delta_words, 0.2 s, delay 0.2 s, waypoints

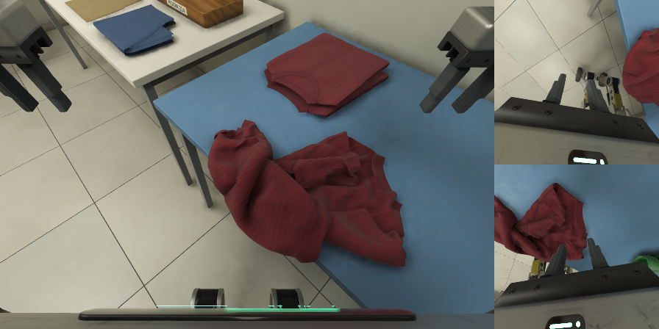R 303 230 267, 0 100 0, 100 0 -1, 40. L -298 221 259, 0 100 0, 100 0 0, 40. Base. Head 0 56. Camera 1262, 0 83 56, 100 0 0

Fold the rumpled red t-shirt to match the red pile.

R right 0 ccw 1 L right 0 tipaway 0 B500500361
